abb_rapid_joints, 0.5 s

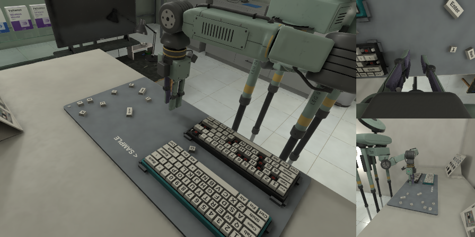R joints -49 107 79 122 -111 -90 -80, 601 -105 63, 0 0 -100, 8 -100 0, 26. Torso joints 618. Camera 949 334 440, -51 -59 -62, -79 60 8
MoveAbsJ [-48.6,107.5,79.3,122.2,-110.5,-89.7,-79.6], vmax, fine, tool0;
g_MoveTo 26.0;
Set_torso [617.8];

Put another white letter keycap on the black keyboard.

MoveAbsJ [-31.3,108.7,84.0,112.2,-109.6,-88.3,-84.9], vmax, fine, tool0;
